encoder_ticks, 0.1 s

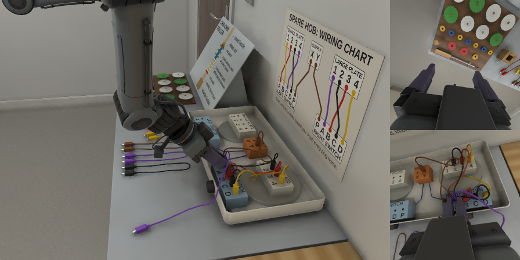R joints 3 75 -90 104 47 -29 78, 257 -459 93, 67 -14 -73, -21 -98 -1, 11. L joints -38 7 -6 140 9 -101 0, 215 238 215, 0 0 -100, 0 -100 0, 94. Torso joints 786. Base. Camera -61 -1012 589, 35 77 -54, 91 -40 1
2083,2900,1018,3230,2586,1714,2938,11,1617,2130,1978,3637,2154,895,2050,94,786,0,0,2048

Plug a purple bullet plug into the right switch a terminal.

2088,2896,1023,3221,2570,1715,2946,0,1617,2129,1978,3637,2154,895,2049,94,786,0,0,2048
